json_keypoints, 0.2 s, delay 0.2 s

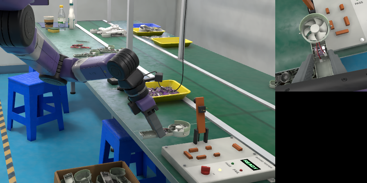R 755 -26 95, 48 -1 -88, -2 -100 1, 37. Camera 237 -1113 623, 36 88 -31, 93 -36 4
{"arm": {"points": [696.9, -23.9, 200.6, 755.2, 2.8, 95.2, 754.0, -54.2, 95.5]}}

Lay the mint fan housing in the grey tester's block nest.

{"arm": {"points": [743.2, -99.7, 202.3, 800.8, -73.9, 96.8, 800.3, -127.0, 97.0]}}
